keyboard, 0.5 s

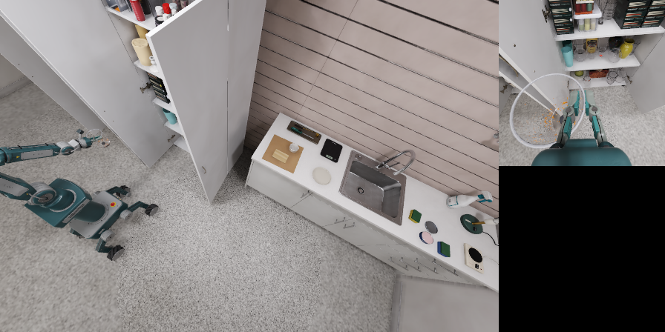R -949 1136 728, 47 44 77, 86 -1 -52, 7. Base. Camera 1721, 10 89 44, 99 -12 0

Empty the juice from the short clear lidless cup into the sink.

> x7 B -4 -166 -0.1
